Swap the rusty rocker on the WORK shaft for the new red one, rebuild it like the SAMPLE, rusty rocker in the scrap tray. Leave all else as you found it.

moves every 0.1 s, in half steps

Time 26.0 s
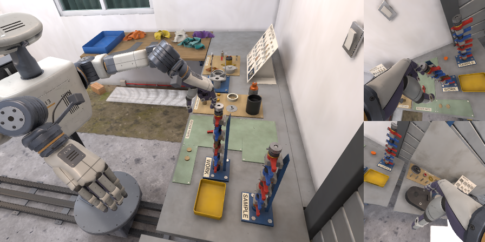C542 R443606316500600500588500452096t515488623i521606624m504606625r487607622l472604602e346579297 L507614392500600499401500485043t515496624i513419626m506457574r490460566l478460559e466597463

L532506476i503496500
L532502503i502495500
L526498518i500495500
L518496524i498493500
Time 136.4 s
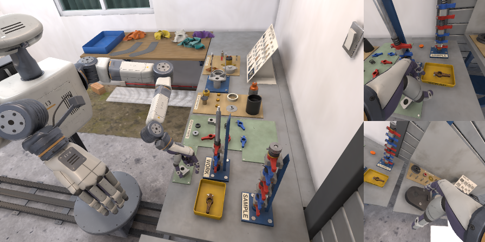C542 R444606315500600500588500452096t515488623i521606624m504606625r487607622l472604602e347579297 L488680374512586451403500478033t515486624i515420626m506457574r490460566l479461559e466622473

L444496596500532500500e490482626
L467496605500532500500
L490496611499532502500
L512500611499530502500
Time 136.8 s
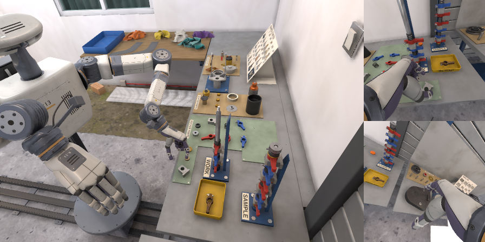C542 R444606315500600500588500452096t515488623i521606624m504606625r487607622l472604602e347579297 L480678395500587450400501500033t515486624i515420626m506457574r490460566l479461559e462619500

L527500611499526502500e441476629
L536500608500526500500e438470611
L543502606502528501500
L548504595502528501500
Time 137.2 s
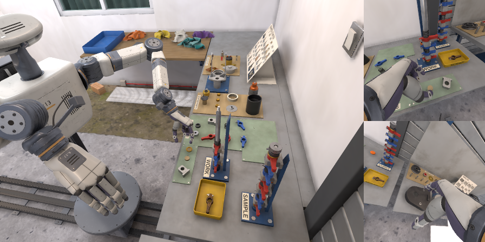C542 R444606315500600500588500452096t515488623i521606624m504606625r487607622l472604602e347579297 L487679418490587451402500520033t515486624i515420626m506457574r490460566l479461559e450613524

L552504581500526500500
Re498500499 L554502567500526500500e476478527
L556502553500524500500
L557502541500522500500
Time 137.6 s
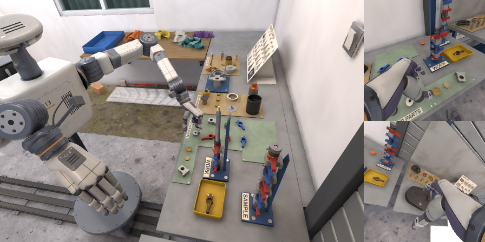C542 R444606315500600500588500452096t515488623i521606624m504606625r487607622l472604602e347579297 L497679433482587454407500537033t515486624i515420626m506457574r490460566l479461559e444609531

Re498500499 L557506535500522500500e509510490
Re498500499 L562508532500526500500e514528485
L570518530500530500500e523542471
L575528527500530500500
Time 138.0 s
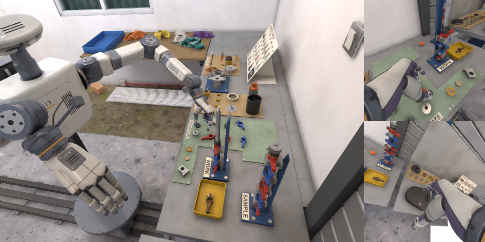C542 R444606315500600500588500452096t515488623i521606624m504606625r487607622l472604602e347579297 L511681440473587458415500553033t515486624i515420626m506457574r490460566l479461559e447614528

L561550521498524499500
L542564514499516498500
L519564507501508498500
L505548504
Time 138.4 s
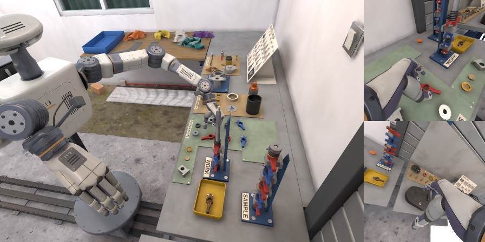C542 R444606315500600500588500452096t515488623i521606624m504606625r487607622l472604602e347579297 L520693444468586461422500563033t515486624i515420626m506457574r490460566l479461559e452623519

L499526502
hold
hold
L502512501500498500500t500495500i500505500
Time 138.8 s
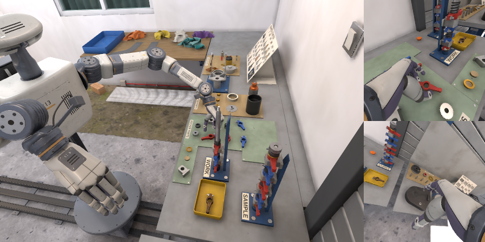C542 R444606315500600500588500452096t515488623i521606624m504606625r487607622l472604602e347579297 L520696444469587461422500563033t515486624i515420626m506457574r490460566l479461559e452625518

L501524502500494500500
L501532502500494500500t500495500i500506500
L499528502500496500500t500496500i500506500
L500522500t500497500i500506500
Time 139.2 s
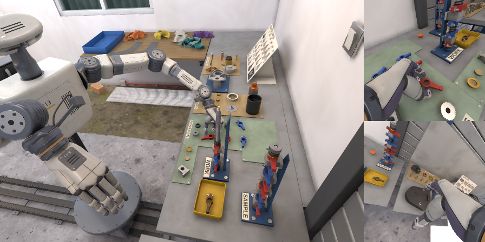C542 R444606315500600500588500452096t515488623i521606624m504606625r487607622l472604602e347579297 L520701444470587460420500560024t515481624i515427626m506457574r490460566l479461559e452627517

L500516500t500497500i500506500
Lt500496500i500506500
Li500506500
Lt500496500i500506500
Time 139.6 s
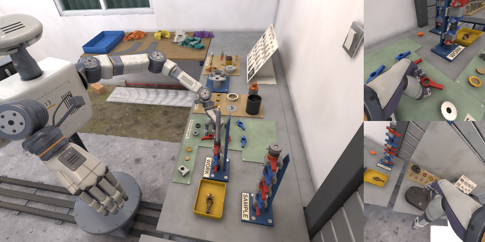C542 R444606315500600500588500452096t515488623i521606624m504606625r487607622l472604602e347579297 L520703444470587460420500560016t515477624i515433626m506457574r490460566l479461559e452629517

L500500500t500496500i500500499
Lt500498500i501505499
Lt501491498i502512497m500500498r500500498l500500499
Lt501485496i503519494m500500497r500500497l501500497
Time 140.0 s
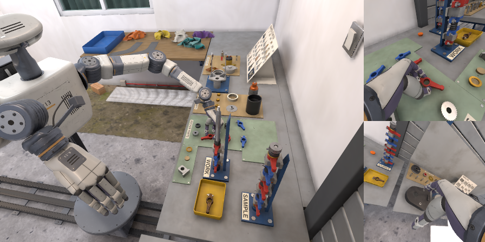C542 R444606315500600500588500452096t515488623i521606624m504606625r487607622l472604602e347579297 L520703444470587460420500560014t515475624i516436626m506457573r490460566l478461559e453629517

Lt501482495i502519493m500500497r500500497
Lt501481495i502519494m500500497r500500497l501499497
L500496500m500500497r500500497
L500480500m500500497r500500497l501499498
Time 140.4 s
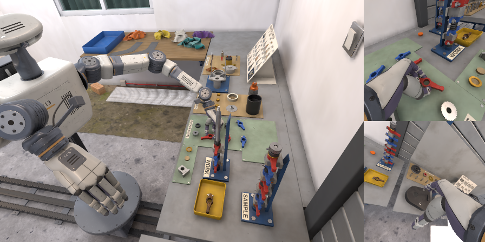C542 R444606315500600500588500452096t515488623i521606624m504606625r487607622l472604602e347579297 L520703444470587460420500560013t515475624i515437626m506456569r490460562l479460556e453629517

L500458500500498500500t502481495m500500497r500500497l500500498e501470511
L501430498500496500500
L499406496500492500500m500500497r500499497l500500498
L498396491500484500500
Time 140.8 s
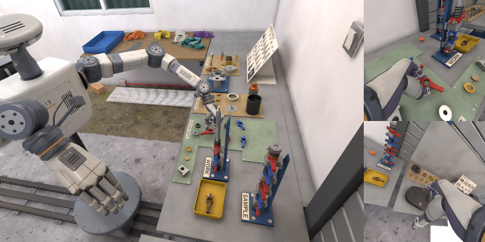C542 R444606315500600500588500452096t515488623i521606624m504606625r487607622l472604602e347579297 L520691444471587459418500558013t514475624i515437626m506456566r490460559l479460553e451621521

L499392483500476500500
L498400477500470500500m500499498r500499499l500499499
Re500502500 L499402475500466500500e489448518
L499406475499462502500e488450513
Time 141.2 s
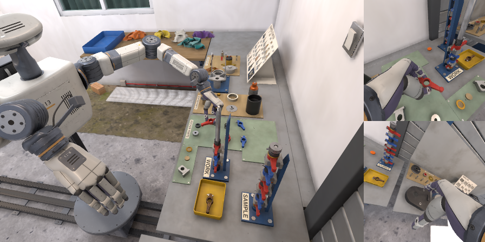C542 R444606315500600500588500452096t515488623i521606624m504606625r487607622l472604602e347579297 L520670439480587455409500540013t514475624i515437626m506455563r490459557l478459552e448610526

L497406472499462502500t503481494r499499499l500499499
L497408472500462500500
L499406473500462500500
L500404471500462500500
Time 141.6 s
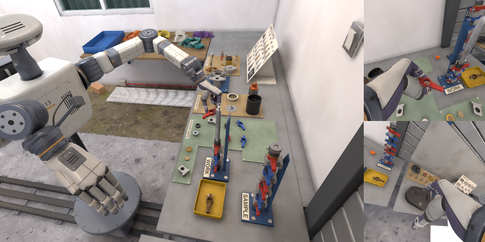C542 R444606315500600500588500452096t515488623i521606624m504606625r487607622l472604602e347579297 L520650434493587451401500514013t515475624i515437626m506455563r490458556l478458551e448603526

L498406470500462500500e513462477
L498408470500462500500e514458473
L497408472500462500500e516456465
L498406470499462502500e518454457
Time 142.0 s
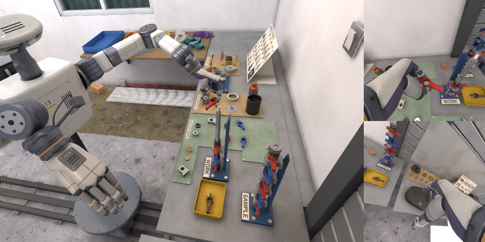C542 R444606315500600500588500452096t515488623i521606624m504606625r487607622l472604602e347579297 L520631428507587451401500487013t515474624i515437626m506455563r490458556l478458551e450595521

L498406468500462500500e518446449
L498408464500462500500
L498414456500464500500
L499434431500472500500
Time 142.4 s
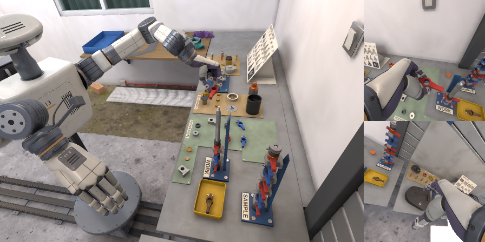C542 R444606315500600500588500452096t515488623i521606624m504606625r487607622l472604602e347579297 L520612421520587454408500461013t515474624i515437626m506455563r490458556l478458551e454583509

L501460409500480500500
L501486399e520466398
L502502403e515478409
L502512426
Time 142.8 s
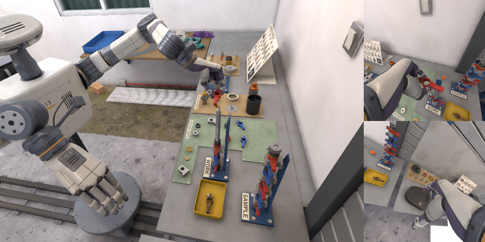C542 R444606315500600500588500452096t515488623i521606624m504606625r487607622l472604602e347579297 L521607401523587456412500453013t515474624i515437626m506455563r490458556l478458551e458576488

L500514454
L502508480
hold
hold
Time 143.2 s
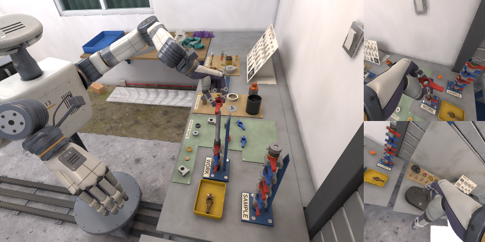C542 R444606315500600500588500452096t515488623i521606624m504606625r487607622l472604602e347579297 L521609395524587456412500453013t515474624i515437626m506455563r490458556l478458551e460577483

hold
L501508502500496500500
L503518505500494500500
L501532502500494500500
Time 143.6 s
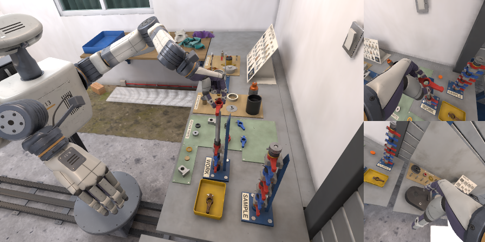C542 R444606315500600500588500452096t515488623i521606624m504606625r487607622l472604602e347579297 L521612395525587457413500451013t515474624i515437626m506455563r490458556l478458551e460577482

L501540502
L500546500t503482495i503519493r500499500
L500552500e505516504
L500562500e505516504
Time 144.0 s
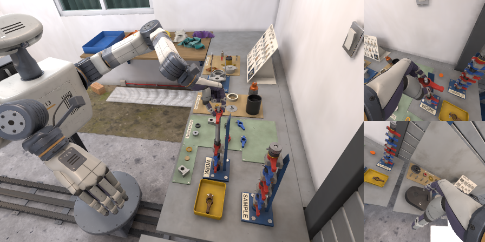C542 R444606315500600500588500452096t515488623i521606624m504606625r487607622l472604602e347579297 L521622395525587457413500450013t516475624i515437626m506455563r490457556l478458551e461581483

L500572500
L500580500
L500580500
L500580500
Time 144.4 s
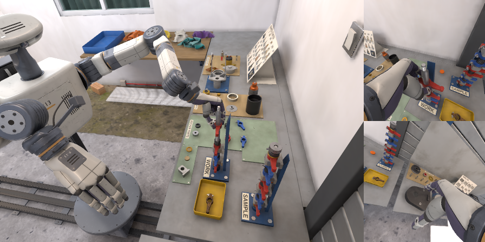C542 R444606315500600500588500452096t515488623i521606624m504606625r487607622l472604602e347579297 L521638396525587457413500450013t516475624i515437626m506455563r490457556l478458551e463587483

L500578500e507526496
L500568500
L500556500
L500538500
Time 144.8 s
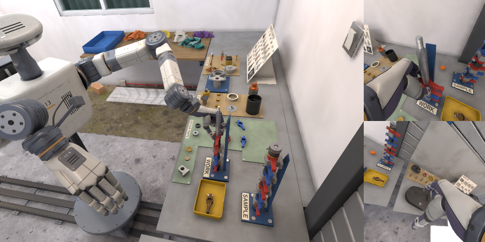C542 R444606315500600500588500452096t515488623i521606624m504606625r487607622l472604602e347579297 L521650396525587457413500450013t516475624i515437626m506455563r490457556l478458551e465593482

L500522500
L500508500
hold
hold
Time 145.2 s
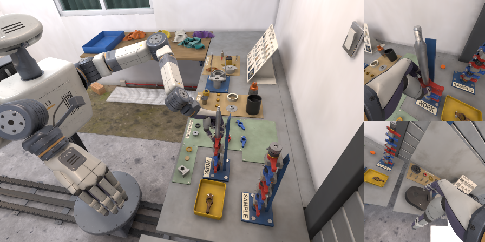C542 R444606315500600500588500452096t515488623i521606624m504606625r487607622l472604602e347579297 L521653395525587457413500450013t516475624i515437626m506455563r490457556l478458551e465594482

Lt501486497i502514496
Lt501495499i501505499
Lt500501500i500499500
Lt500503500i500497500
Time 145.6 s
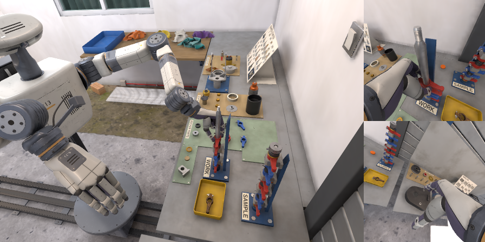C542 R444606315500600500588500452096t515488623i521606624m504606625r487607622l472604602e347579297 L521653396525587457413500450016t516477624i515436626m506455563r490457556l478458551e465594482

Lt500505500i499495500
Lt500515500i500482499m500500502r500502503l500502504
Lt500511500i500485499m500501507r500503504l500501503
Lt500505500m500500507r500500505l501502506
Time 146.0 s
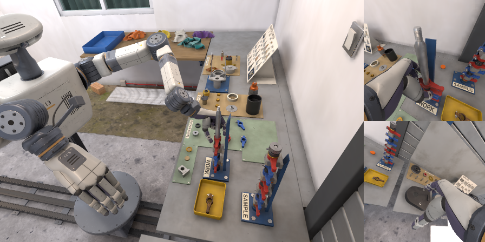C542 R444606315500600500588500452096t515488623i521606624m504606625r487607622l472604602e347579297 L521653396525587457413500450035t515489624i515420625m506456568r490459559l478460554e465594482

Lt500499500i500498500m500500506r500501504l501500503
Lm500500505r500500502l500500503
Lr500500502l500500502
Lr500500502
L499496502r500500502
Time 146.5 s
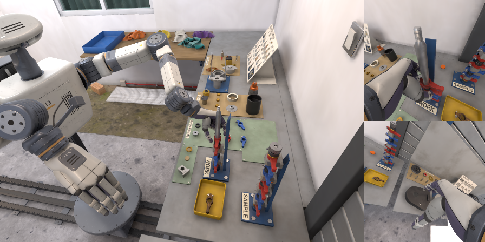C542 R444606315500600500588500452096t515488623i521606624m504606625r487607622l472604602e347579297 L521653396525587457413500450034t516487624i515419625m506456574r490459564l478460558e465594482

L495484509r500500502l501500501
L488468520r500500502
L477456537
L466456549e484476558
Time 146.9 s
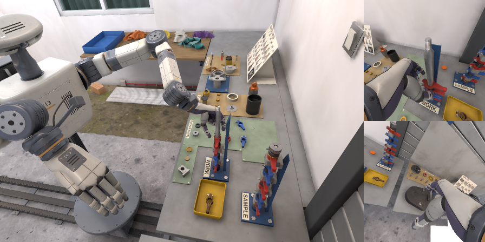C542 R444606315500600500588500452096t515488623i521606624m504606625r487607622l472604602e347579297 L519648400525587457413500450034t516487624i515419625m506456574r490459566l479460559e464592487

L446492539500502500500e487488548
L431536516500504500500e495506524
L427568492499504502500e505522495
L432576477499504502500e511524476
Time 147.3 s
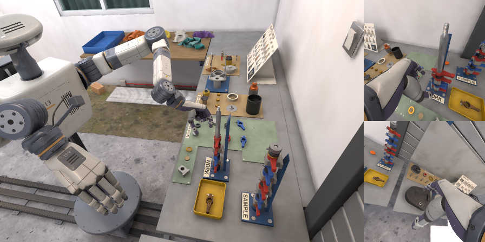C542 R444606315500600500588500452096t515488623i521606624m504606625r487607622l472604602e347579297 L506652404525586456412500452034t516487624i515419625m506456574r490459566l479460559e463592493

L433580471502504501500
L433578471500506500500
L433578471
L437580472500504500500e513560460
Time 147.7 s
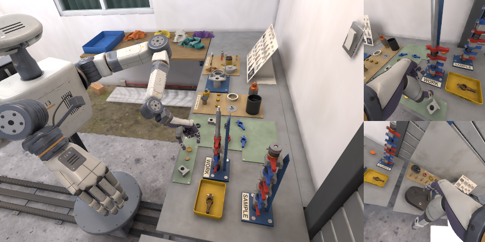C542 R444606315500600500588500452096t515488623i521606624m504606625r487607622l472604602e347579297 L492668398523586455411500454034t516487624i515419625m506456574r490459566l479460559e466599485

L446582477502504501500e510568463
Re502500501 L457582482e505580476
L470582488500502500500e500582484
L484576491e496580493
